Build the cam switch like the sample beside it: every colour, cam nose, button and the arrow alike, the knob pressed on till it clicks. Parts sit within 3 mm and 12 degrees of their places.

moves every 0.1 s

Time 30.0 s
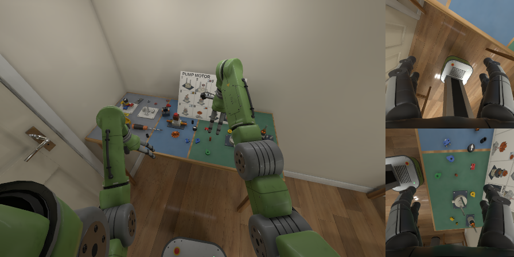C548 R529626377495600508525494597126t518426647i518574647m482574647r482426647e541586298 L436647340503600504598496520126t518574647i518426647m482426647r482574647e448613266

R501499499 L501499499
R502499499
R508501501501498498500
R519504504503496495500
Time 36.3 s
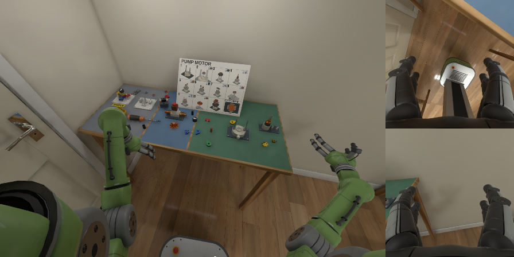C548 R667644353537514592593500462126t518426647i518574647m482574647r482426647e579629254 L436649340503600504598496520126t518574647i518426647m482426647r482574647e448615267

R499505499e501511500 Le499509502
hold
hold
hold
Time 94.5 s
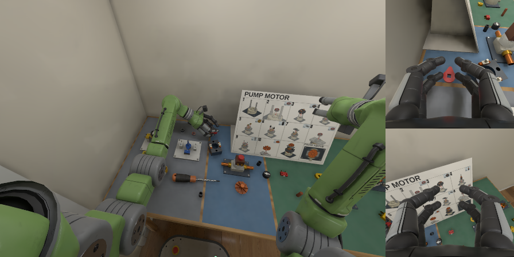C548 R610578336542558570586500449037t518474647i518526647m482527647r482473647e563607257 L528643377581557490488500401017t518517647i518484647m482479648r482519648e462616307

Lm500509497
Lm500510497r500492497
Lm500510497
Lm500511497r500491497
Lm500511496r500491496
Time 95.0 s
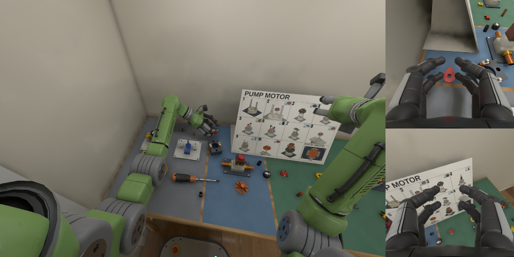C548 R610577336542558570586500449037t518474647i518526647m482527647r482473647e563607258 L528643376581557490488500401017t518517647i518483647m482480648r482519647e462616307

L499500498m500512496r500490496
hold
L499499499m500513496
Lm500513495r500489496
hold
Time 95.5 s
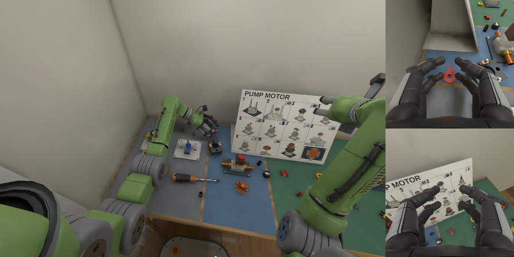C548 R610578336542558570586500449037t518474647i518526647m482527647r482473647e563607258 L528643376581557490488500401017t518517647i518483647m482481647r482519647e462616307

L499498499m500514495r500488496
L497490499500499500500r500487496
L493480498m500514495
L484474495500499501500r500486496
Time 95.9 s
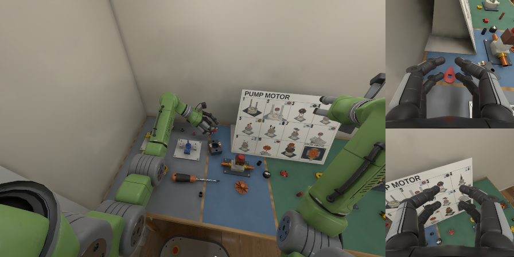C548 R610578336542558570586500449037t518474647i518526647m482527647r482473647e563607258 L526637376581557491489500401017t518517647i518483647m482481647r482520647e462615307

L475473491500498501500m500515495r500485495
L466477482500498500500
L462482472500498499500
L460487468500498500500m500516495r500484495
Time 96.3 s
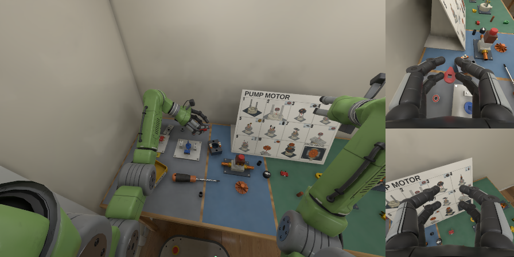C548 R610578336542558570586500449037t518474647i518526647m482527647r482473647e563607258 L511628368582558495493501400017t518517647i518483647m482481647r482520647e456616299

L461492468499498500500m500516494e485508472
L467498472499499500500r500483494e488508476
L474504478499499500500m500517494e491507480
L483509486r500482494e494506486
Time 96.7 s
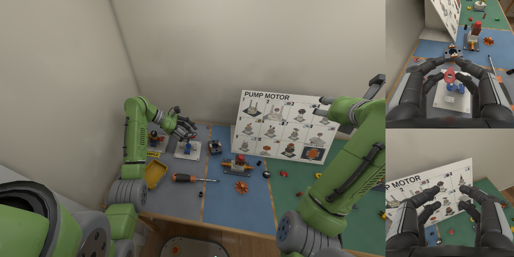C548 R610578336542558570586500449037t518474647i518526647m482527647r482473647e563607258 L498629358582558497497500400017t518517647i518483647m482481647r482519647e450620288

L491511493499500500500e497506492
L496507497500500500500m500518493r500481493
hold
L500500499r500481493
Lm500519493r500480493
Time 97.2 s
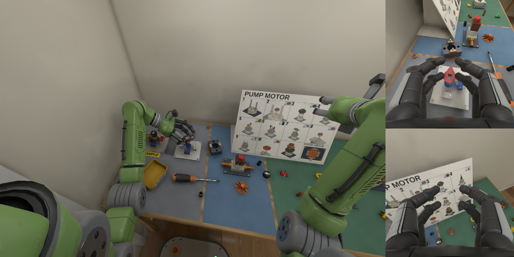C548 R610578336542558570586500449037t518474647i518526647m482527647r482473647e563607258 L496631356582558497497500400017t518517647i518483647m482481647r482519647e449621286

hold
Lm500520492r500480492
L500501499r500479492
L500503500500501499500
L500505500m500521492
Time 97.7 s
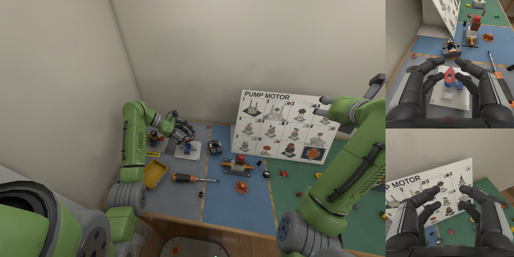C548 R610578336542558570586500449037t518474647i518526647m482527647r482473647e563607258 L497632357582557496496500400017t518517647i518483647m482481647r482519647e449622286

L499506500500501500500
L499505499r500478492
L500504499m500522491r500478491
Lr500477491
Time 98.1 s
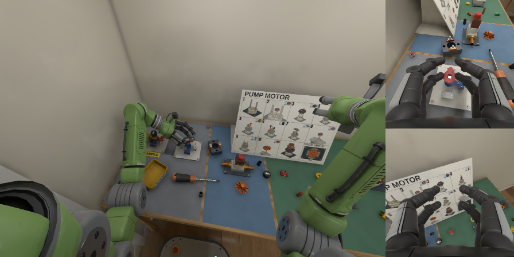C548 R610578336542558570586500449037t518474647i518526647m482527647r482473647e563607258 L496634357582557496495500400017t518517647i518483647m482481647r482519647e449622286

hold
L500500499m500523491
Lr500477490
Lm500523490r500476490
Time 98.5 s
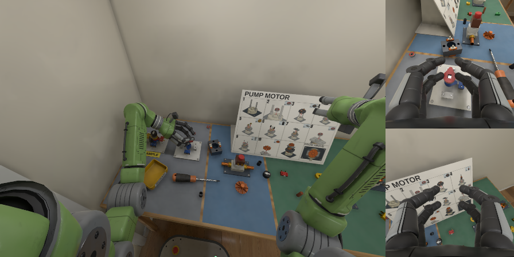C548 R610578336542558570586500449037t518474647i518526647m482527647r482473647e563607258 L496635357582557496495500400017t518517647i518483647m482481647r482519647e449622286

Lm500524490
hold
hold
Lr500475490
Lm500525489r500475489
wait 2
L501506499m500526489r500474489
L501512499
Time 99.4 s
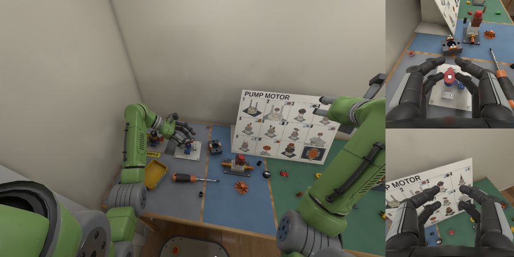C548 R610578336542558570586500449037t518474647i518526647m482527647r482473647e563607258 L497637357582557496495500400017t518517647i518483647m482481647r482519647e449623286

L500517499
L500518499m500527488r500474488
L501515499r500473488
L501509499
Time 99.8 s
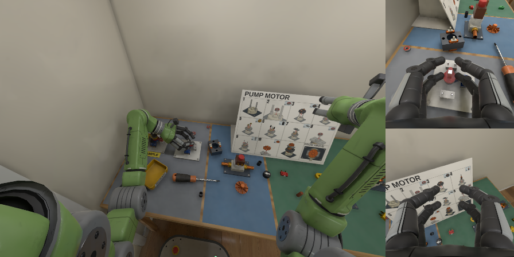C548 R610578336542558570586500449037t518474647i518526647m482527647r482473647e563607258 L497643357582557496495500400017t518517647i518483647m482481647r482519647e449626285

hold
L500501499m500528488
Lr500472488
Lm500528487r500472487
Lt500503500i500497500m500526488r500474488
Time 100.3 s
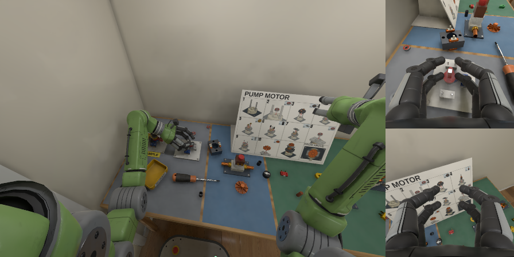C548 R610578336542558570586500449037t518474647i518526647m482527647r482473647e563607258 L496644357582557496495500400017t518517647i518483647m482481647r482519647e449626285

Lt500509500i500491500m500520490r500480490
Lt500508500m500519490r500482490
Lm500518490r500483490
L500500499m500517492r500484492
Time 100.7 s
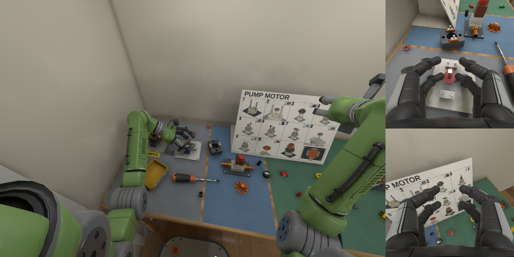C548 R610578336542558570586500449037t518474647i518526647m482527647r482473647e563607258 L497644357582557496495500400034t518525647i518475647m482481645r482519644e449626284

Lm500515493r500485493
Lm500514494r500486494
Lm500513494r500487495
Lm500512495r500488496
Lm500511496r500489496
Lm500510497r500490497
Lm500509497r500491498
